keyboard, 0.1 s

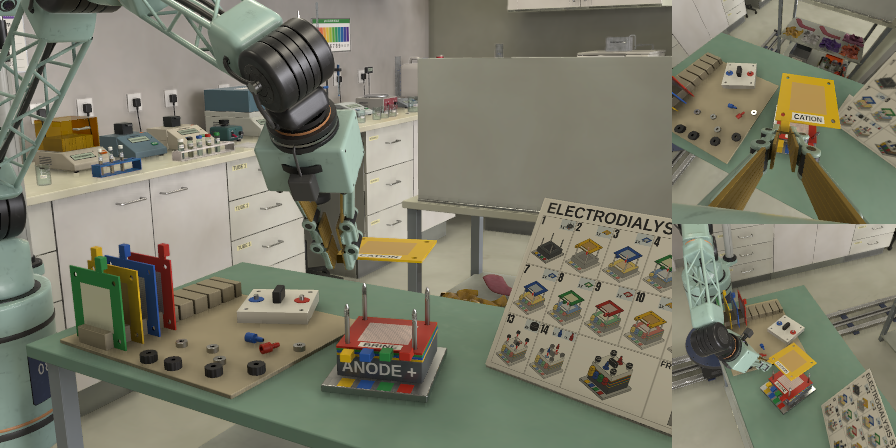R -4 316 1133, 16 83 54, 96 0 -28, 16. Base. Camera 1397, -1 23 97, 100 3 0

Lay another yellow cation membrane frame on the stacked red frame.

> f11 x5
